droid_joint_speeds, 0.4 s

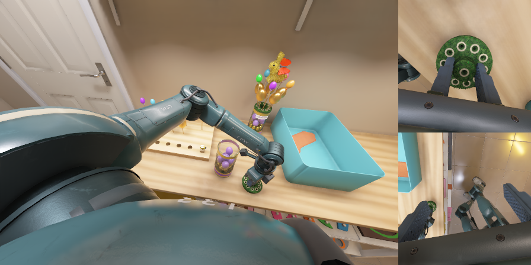R joints 154 57 -132 90 -59 106 -111, 409 -378 484, -1 0 -100, -70 -72 1, 110. L joints 78 11 -111 84 -101 66 -33, 431 12 42, 1 1 -100, 94 -35 0, 32. Torso joints 430. Base. Head 37 46. Camera 93 49 600, 56 42 -72, 60 -80 0

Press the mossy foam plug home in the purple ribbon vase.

[0.00, 0.00, 0.00, 0.00, 0.00, 0.00, 0.00, 0.00, 0.02, 0.01, 0.01, 0.02, 0.02, 0.01, -0.01, 0.75, 0.000, 0.000, 0.000, 0.000, 0.00, 0.00]
